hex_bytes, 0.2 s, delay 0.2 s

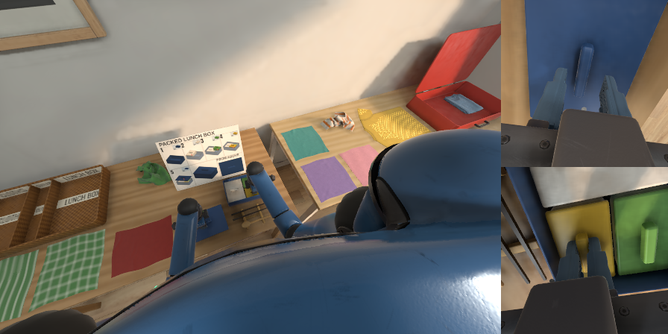R 19 849 368, 0 100 0, -27 0 96, 11. L -235 847 198, 0 100 -1, 37 -1 -93, 40. Base. Camera 1661, 0 85 52, 100 0 0

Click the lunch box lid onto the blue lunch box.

800800800800800800C2C8137FA8987FC7FF7E393E800800800
